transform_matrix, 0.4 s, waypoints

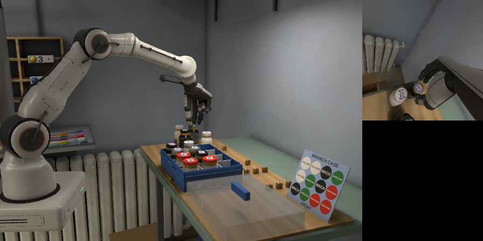R 599 538 112, 0 0 -100, 48 88 0, 48, tips 21 31 176, 34 101 178, 9 101 178, -14 57 94, -30 56 85. Base. Camera 492 -1003 446, 3 98 -21, 100 -3 -1
matrix: -0.879 0.477 -0.001 0.599 0.477 0.879 -0.001 0.538 0.001 -0.002 -1.000 0.112; gripper: 0.048; thumb: 0.021 0.031 0.176; index: 0.034 0.101 0.178; middle: 0.009 0.101 0.178; ring: -0.014 0.057 0.094; little: -0.030 0.056 0.085
base: 0.000 0.000 0.000

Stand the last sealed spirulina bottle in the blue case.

matrix: -0.879 0.478 0.000 0.600 0.478 0.879 0.000 0.537 0.000 0.000 -1.000 0.094; thumb: 0.021 0.032 0.176; little: -0.030 0.055 0.084
